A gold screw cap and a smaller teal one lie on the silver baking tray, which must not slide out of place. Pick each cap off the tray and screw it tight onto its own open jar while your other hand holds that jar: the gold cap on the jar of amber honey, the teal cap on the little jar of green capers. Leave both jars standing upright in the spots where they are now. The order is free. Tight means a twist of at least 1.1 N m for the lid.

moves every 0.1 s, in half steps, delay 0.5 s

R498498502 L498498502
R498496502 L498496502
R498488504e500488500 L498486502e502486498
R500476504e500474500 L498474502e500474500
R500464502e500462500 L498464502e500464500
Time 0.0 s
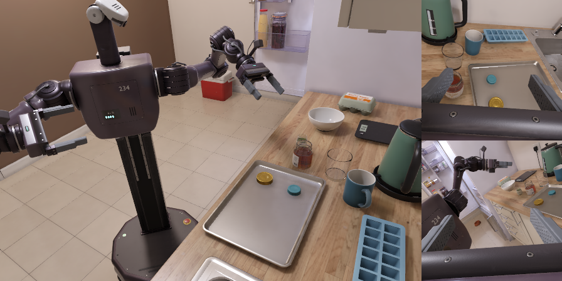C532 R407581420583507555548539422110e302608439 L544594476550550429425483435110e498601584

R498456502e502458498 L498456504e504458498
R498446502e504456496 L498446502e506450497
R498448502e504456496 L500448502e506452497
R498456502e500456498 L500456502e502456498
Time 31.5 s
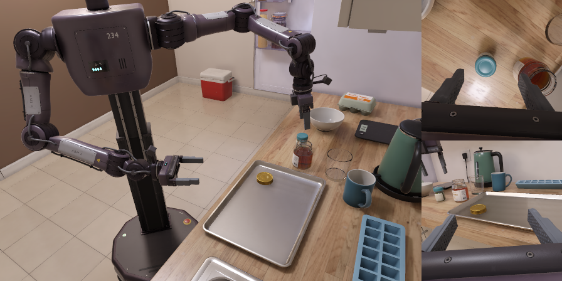C532 R482644443600500491491500400103e342615465 L581634495515599495493496400079e526545554

L452548450507520509500
L455576458512516527500
L466566471510510527500
L475540486506506519500
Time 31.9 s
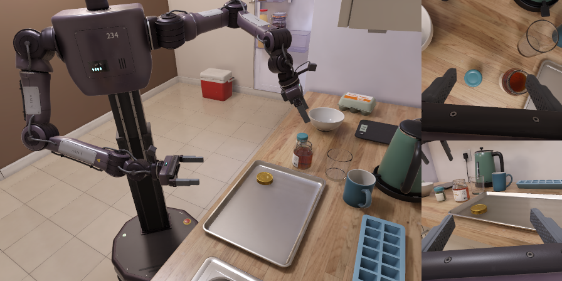C532 R482644443600500491491500400110e343615465 L579622489547587486479496402101e519543565

L486514497
L494498503500500502500
L496496504
hold
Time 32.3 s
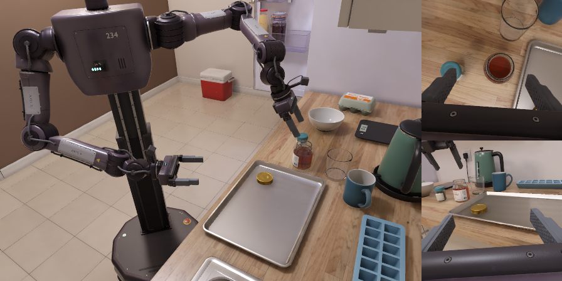C532 R482644443600500491491500400110e343615465 L570631477543589484463501407101e523544559

hold
hold
R498500500 L500498502
L500498502
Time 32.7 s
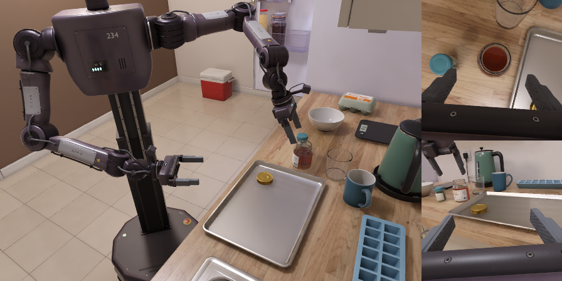C532 R482644443600500491491500400110e342615465 L568634476538591485462500408101e526544555

R498498502
hold
hold
L506524495500500500496
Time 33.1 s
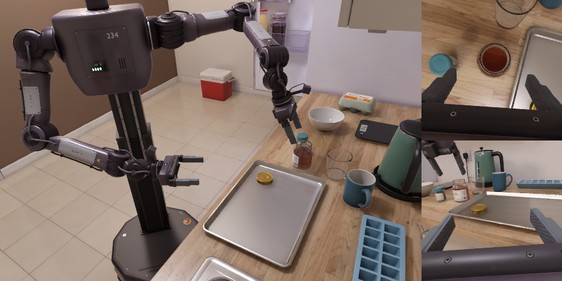C532 R482644443600500491491500400110e342615465 L568635476538591485462500408101e526544555

L517548487500500500492
L523564484
L523568486
L521558490
L515542493
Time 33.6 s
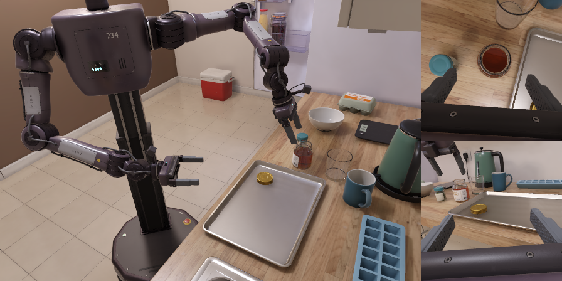C532 R482644443600500491491500400110e343615465 L568635476538591485462500408101e526544555

L506520499
L500504500
hold
L498496502500500500460
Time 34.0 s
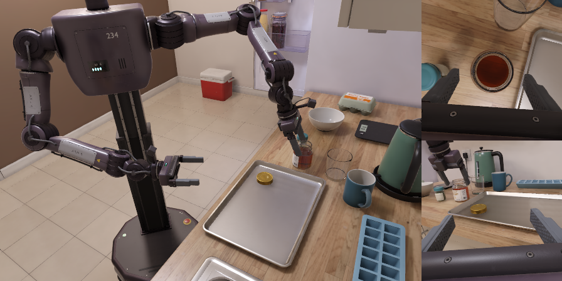C532 R482644443600500491491500400110e343615465 L573648472537592485462500407093e530546545

L498496502500500500460
L498498502500500500460
L496498502500500500460
L496498502500500500460
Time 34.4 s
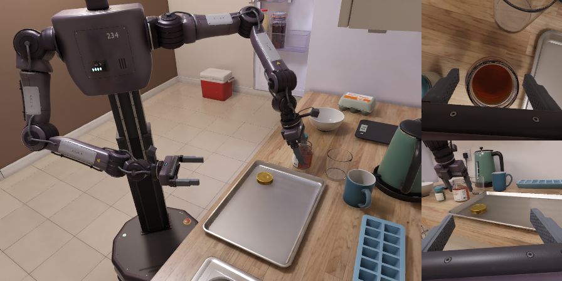C532 R482644443600500491491500400110e343615465 L576654471537591485462500408093e531547541

L496498502500500500490
L498498502500500500490
L498498502500500500490
hold
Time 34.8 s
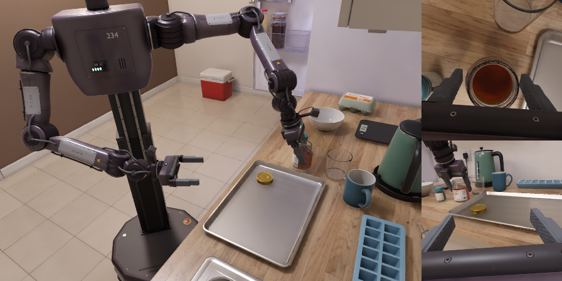C532 R482644443600500491491500400110e343615465 L576654471537591485462500408076e531547541

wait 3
L496470502
L496438502
L496402498e487498539
L486378497498504500500e482500541
L457384484498518500500
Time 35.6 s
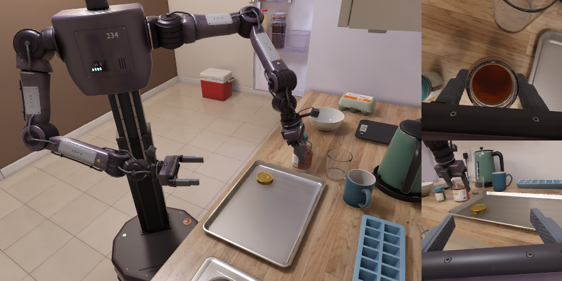C532 R482644443600500491491500400110e343615465 L576654471537592485462500407069e531547541

L426408474500534498500
L399440459500546498500
L384468452500554500500
L376488451500556500500
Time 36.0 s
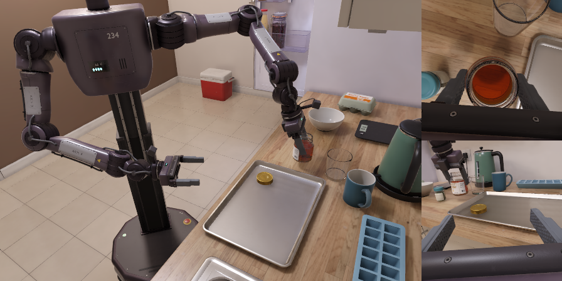C532 R482644443600500491491500400110e343615465 L576643471537592485462500408069e529546546

L374500451498556500500e503504492
L374516453498556500500e512506479
L375528455500556500500e515506465
L381542460500554500500
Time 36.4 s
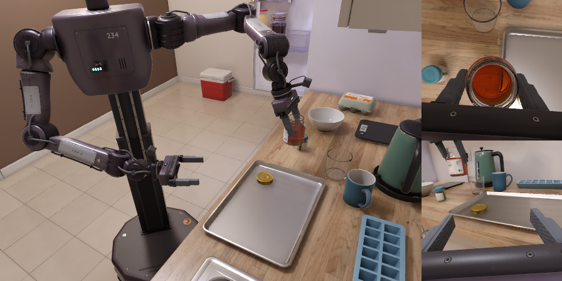C532 R482644443600500491491500400110e342615465 L562624466533592477442500418069e526545553

L385550458498552500500
L387558462500550502500
L393556465500546502500
L414544473500538500500
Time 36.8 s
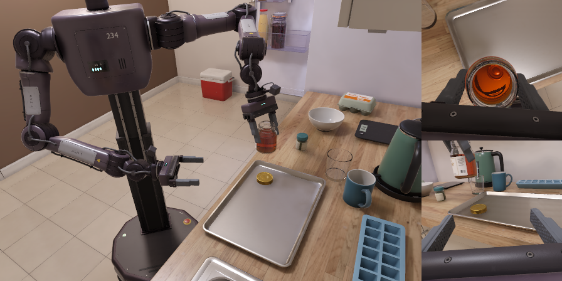C532 R482644443600500491491500400110e343615465 L535625455521591465414500450069e527546551

L437532483500528500500
L465514491498514500500
hold
hold
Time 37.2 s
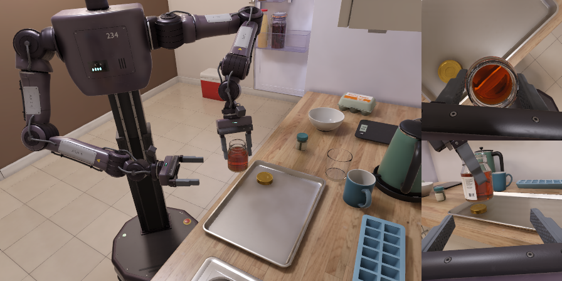C532 R482644443600500491491500400110e343615465 L510637446505592460401500487069e531547539

L500496504500500500500
R500498500500500500494 L498496502
R518498498
R540498497500500500486
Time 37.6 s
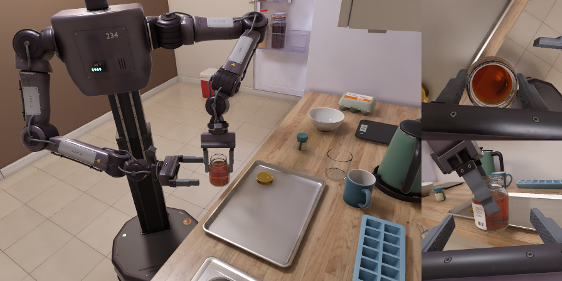C532 R482644443600500491491500400110e343615465 L496645441497592460400500508069e533550528

R556498499
R562498497500500500490
R558498497
R548498498
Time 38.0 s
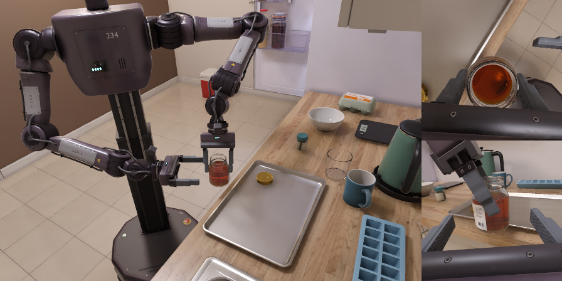C532 R482644443600500491491500400110e343615465 L496645441497591460400500508069e533550528

R524496500
R504496502
hold
R496498502500500500460
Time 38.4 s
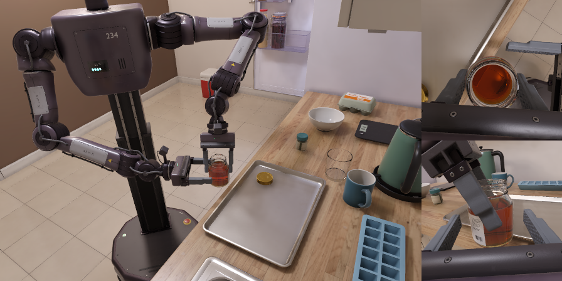C532 R494644442600500491491500400090e355615464 L496645441497592460400500508069e533550528

R498498502500500500460
R498498502500500500460
hold
hold
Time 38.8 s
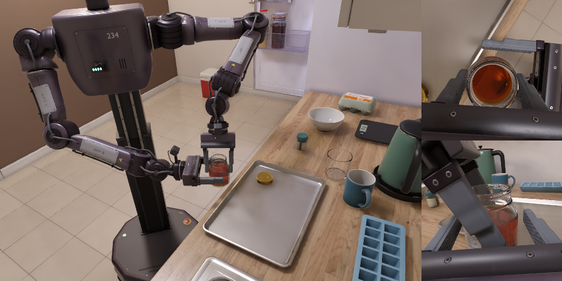C532 R501644442600500491491500400090e362614464 L496645441497591460400500508069e533550528

R496498502500500500460
R496498500500500500460
R496498500500500500490
R498498500500500500490
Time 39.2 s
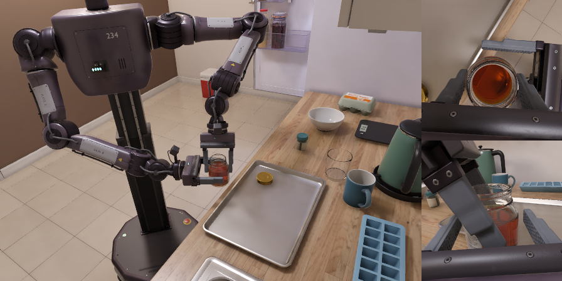C532 R501644442600500491491500400090e362614464 L496645441497591460400500508069e533550528

R498498502500500500490
hold
hold
hold
hold
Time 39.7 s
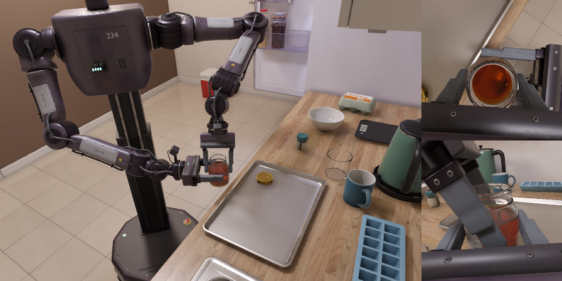C532 R501644442600500492492500400069e362614464 L496645441497591460400500508069e533550528

hold
L498498502500500500523
hold
hold
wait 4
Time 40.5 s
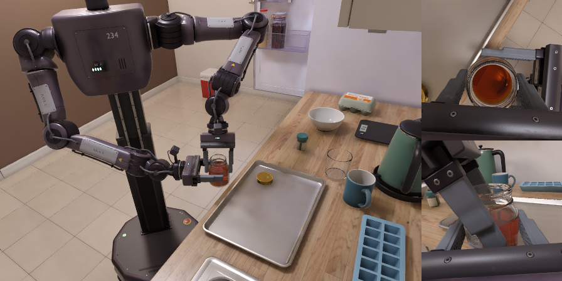C532 R501644442600501492492500400069e362614464 L496645441496591460400500508069e533550528

R498494502
L497488506
L499468516
L501442530500498500500
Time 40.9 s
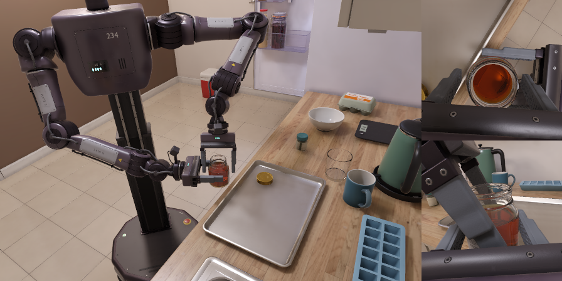C532 R501645442600501491491500400069e362614464 L496645441496591460400500508092e533550528

L504420545502494502500
L521430564507480507497
L543466582515456515500e475492582
L559500587520438522500e474498570
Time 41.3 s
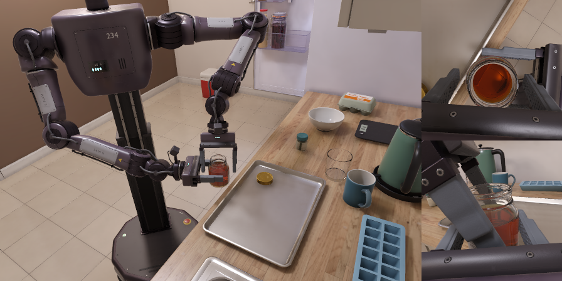C532 R501644442600501492492500400069e362614464 L496644441496591460400500508092e533550529

L567522582522428522500
L571534562524422520500
L571536532525420518497
L571536496523418514500
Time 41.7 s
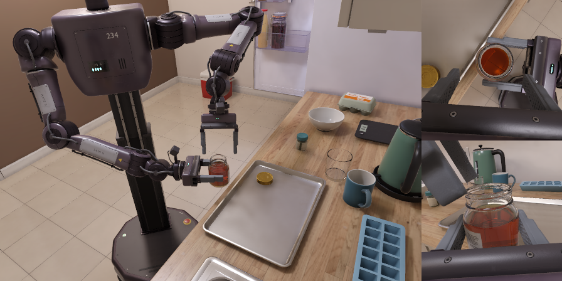C532 R501644442600501492492500400069e362614464 L499630450497592461400497501092e531546543

L570534462523418510500
L565532439522422506500
L562532429520426502500
L547534442516442499500
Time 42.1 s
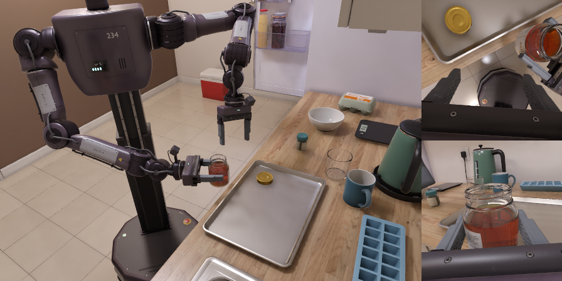C532 R501644442600501492492500400069e362614464 L512632466498596473411486456089e526545554

L525538468508466499500
L509530491502484498500
L502512500
hold
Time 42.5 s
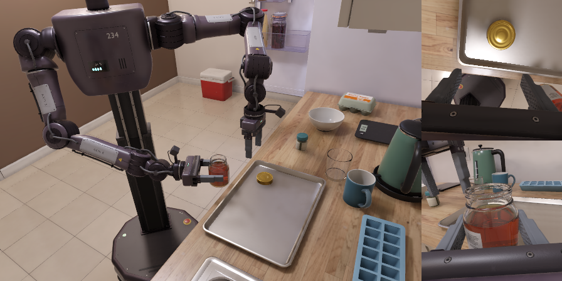C532 R501644441600501491491500400069e362614464 L530642460499600492461492408086e532547536

hold
hold
hold
L496498502
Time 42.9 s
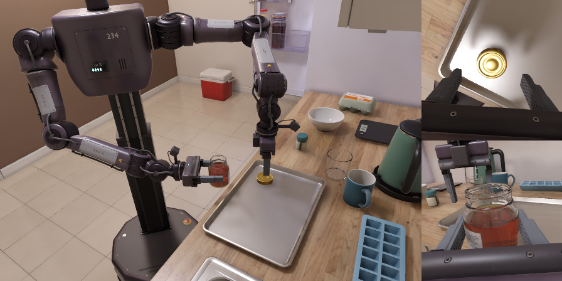C532 R501644441600501492492500400069e362614464 L537650451500600500491500400086e534551520

L494496503500500500500
hold
hold
hold
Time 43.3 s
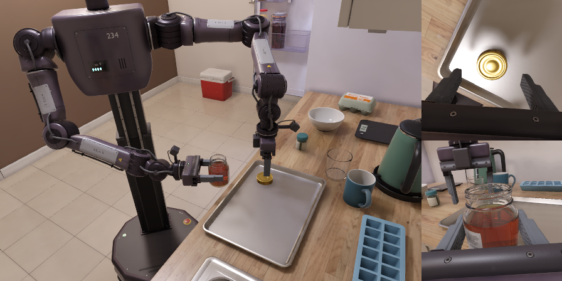C532 R501644442600501492492500400069e362614464 L537650452500600500491500400086e534551520

L498512502500500500496
L496530502500500500492e500504480
L496544502e498508476
L498546500e498512476
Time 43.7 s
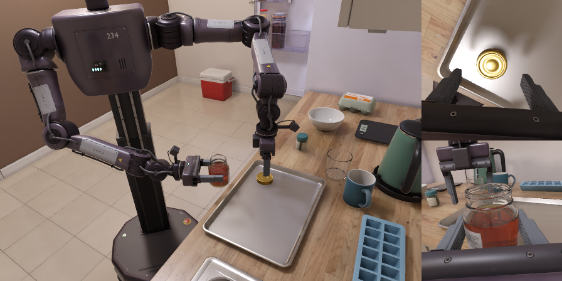C532 R501644442600501492492500400069e362614464 L537650452500600500491500400086e534551520

L498542502
L498530502
L496516504
hold
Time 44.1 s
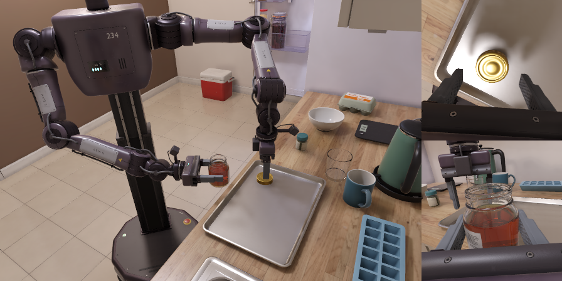C532 R501644442600501492492500400069e362614464 L537654452500600500491500400082e534552518

hold
L498498502500500500460
L498498502500500500460
L498498502500500500460
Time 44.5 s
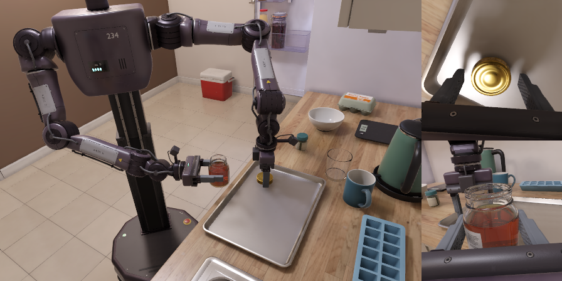C532 R501644442600501492492500400069e362614464 L537663451500600500491500400078e533554515

hold
hold
L498496502500500498460
L498496502500500498490
L496498502500500500490
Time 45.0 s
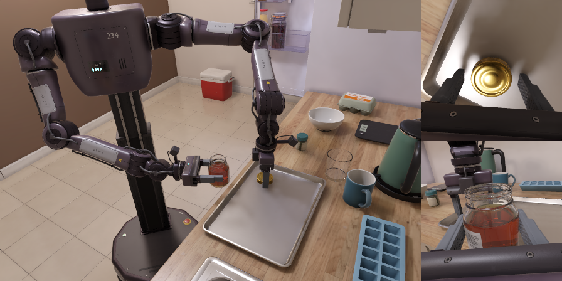C532 R501644442600501492492500400069e362614464 L536664451500600500491500400078e533554514

L496498502500500500490
hold
hold
hold
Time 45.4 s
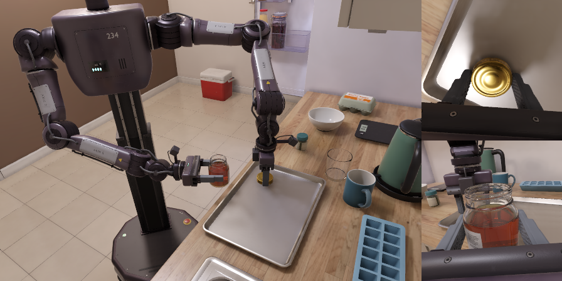C532 R501644442600501492492500400069e362614464 L537664451500600500491500400058e533554514

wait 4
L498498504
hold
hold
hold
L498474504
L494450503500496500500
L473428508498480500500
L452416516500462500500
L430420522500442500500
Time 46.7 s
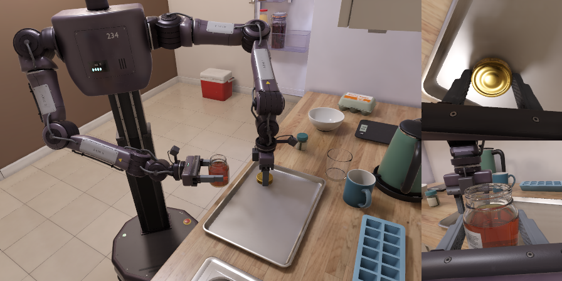C532 R501644442600501492492500400069e362614464 L537664452500600500491500400058e533554514

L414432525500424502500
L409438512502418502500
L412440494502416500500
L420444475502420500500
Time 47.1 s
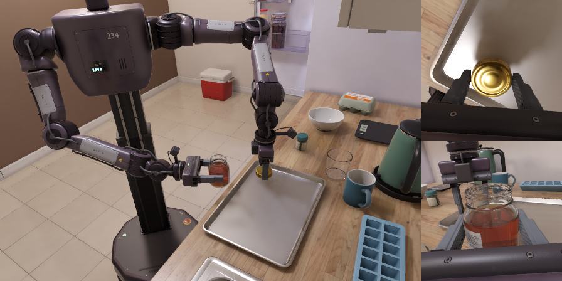C532 R501644442600501492492500400069e362614464 L534655452500600500497500400059e534552519

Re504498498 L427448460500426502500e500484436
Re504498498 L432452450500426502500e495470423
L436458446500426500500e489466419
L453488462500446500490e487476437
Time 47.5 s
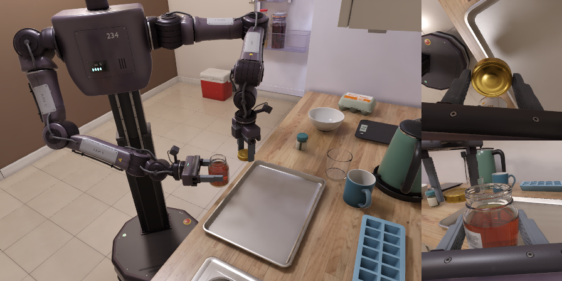C532 R501644442600501492492500400069e362614464 L518639456500600499548499412059e534549525

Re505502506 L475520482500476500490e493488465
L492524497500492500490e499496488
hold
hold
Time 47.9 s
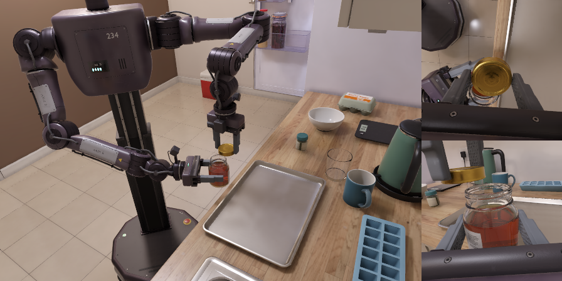C532 R501644441600501492492500400069e362614464 L502628448500600500588500453058e533546512

L496498502
hold
hold
hold
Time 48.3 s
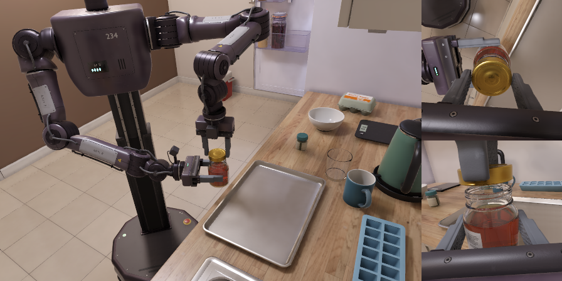C532 R501644442600501492492500400069e362614465 L496629442500600500597500476058e532542503

hold
L498502502500492500500
L496506502500484500500e500494496
L496506502500474500500
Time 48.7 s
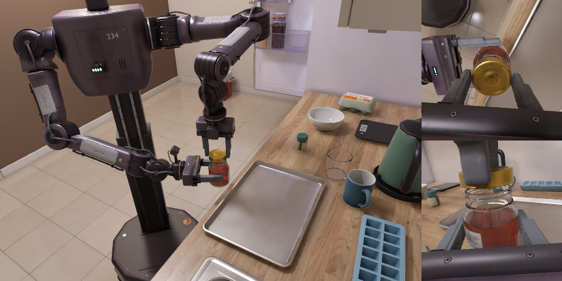C532 R501644442600501492492500400069e362614465 L496629442500600500597500477058e532542503

L496506500500466500500e500494496
L498504502500460500500
L498502502500456500500
L498502504498456500500
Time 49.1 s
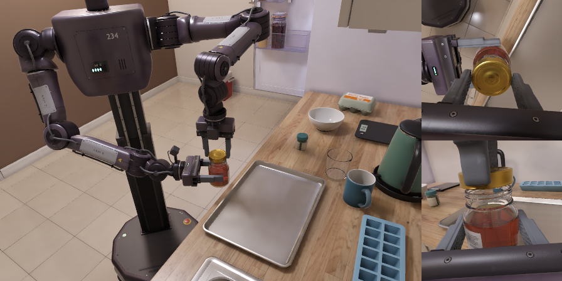C532 R501644442600501492492500400069e362614465 L496630442500600500598500479058e532542503

L498500504500456500500
L498500502500458500500
L496502500500464500500
L496506502500480500500
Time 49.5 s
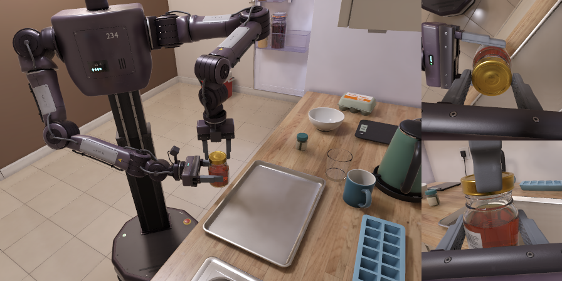C532 R501644442600501492492500400069e362614465 L496631442500600500600500503058e531541502

L498508502500494500500
L498504504
hold
hold
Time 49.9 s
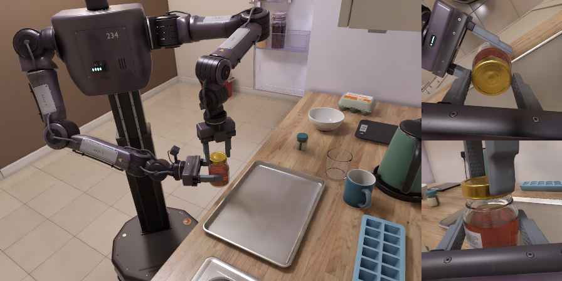C532 R501644442600501492492500400069e362614465 L496632442500600500593500536058e531542503

hold
L496502502500526500500
L496502502500554500500e497492492
L496502502500578498500
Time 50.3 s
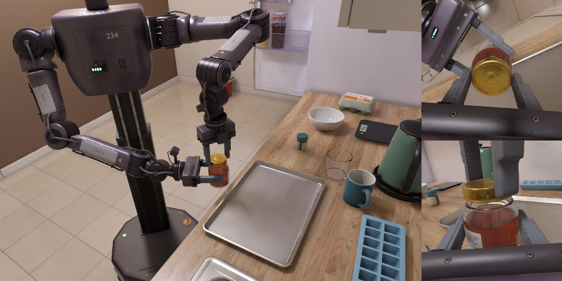C532 R501645442600501492492500400069e362614465 L496633442500600500590500544058e531543503

L496500502500594498500
L498502504500602500500
L498502504500602500500e498494496
L498502504500602500500
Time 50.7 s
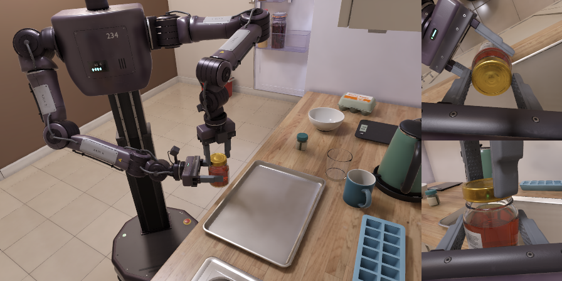C532 R501645442600501491491500400069e362614465 L496633442500600500593500538058e531543503

L496502502500604500500
L496502502500604500500
L496500504498604500500e496492496
L496500504498604500500
